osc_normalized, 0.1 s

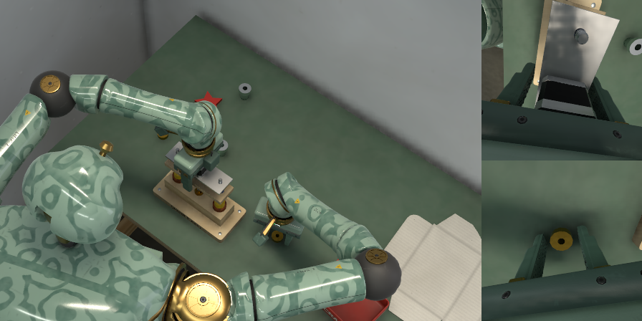R 411 -309 13, 0 -1 -100, 7 100 -1, 42. L 437 -108 147, 0 0 -100, 94 -33 0, 69. Base. Camera -310 -382 1578, 49 12 -86, 31 -95 4

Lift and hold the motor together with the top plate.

[0.000, 0.000, 0.000, 0.000, 0.000, 0.000, 0.24, 0.000, 0.000, 0.000, 0.000, 0.000, 0.000, -0.25, 0.000, 0.000, 0.000]
